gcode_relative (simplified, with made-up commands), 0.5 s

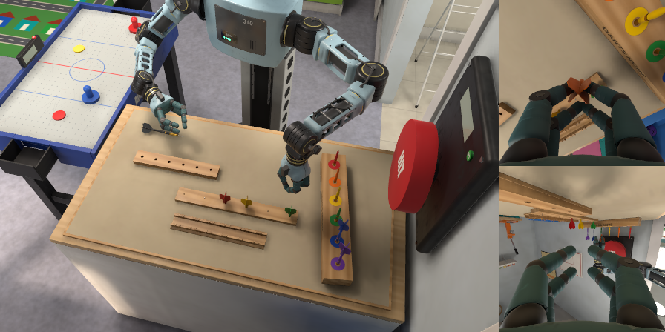R 452 -51 121, 33 92 -19, -94 34 0, 15, tips 18 -16 131, 19 16 131, -19 16 131, -19 -16 131. L 496 390 129, 0 0 -100, 42 91 0, 0, tips 18 6 130, 19 -10 131, -19 -4 130, -19 5 130. Base. Camera 1136 592 1142, -51 -28 -81, -48 88 0

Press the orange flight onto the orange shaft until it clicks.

T1 G91 G1 X0.0 Y0.0 Z0.0 A0.0 B0.0 C0.0 S15.5
T2 G91 G1 X-25.8 Y35.5 Z10.0 A-0.1 B-0.1 C55.3 S0.0
